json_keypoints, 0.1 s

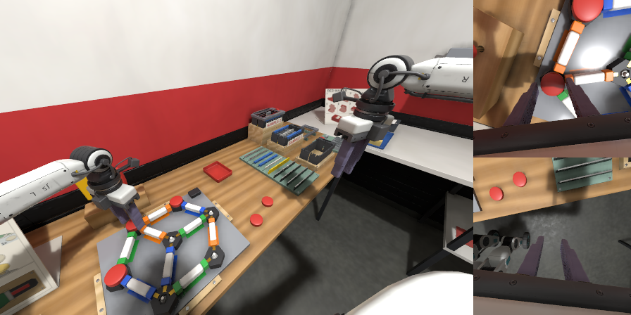R 343 -480 242, 0 0 -100, -7 -100 0, 35. L 587 142 59, 0 0 -100, -69 -72 0, 57. Base. Head -26 34. Camera 150 -38 539, 74 -36 -56, -43 -90 0
{"right": {"points": [343.0, -480.3, 361.8, 345.4, -452.9, 241.8, 341.5, -507.5, 241.8]}, "left": {"points": [586.8, 141.8, 179.5, 560.1, 113.6, 59.5, 613.7, 169.5, 59.4]}, "base": [0.0, 0.0, 0.000], "head": [-0.449, 0.600]}

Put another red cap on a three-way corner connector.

{"left": {"points": [586.6, 141.0, 180.9, 559.8, 113.1, 60.9, 613.4, 169.0, 61.0]}}
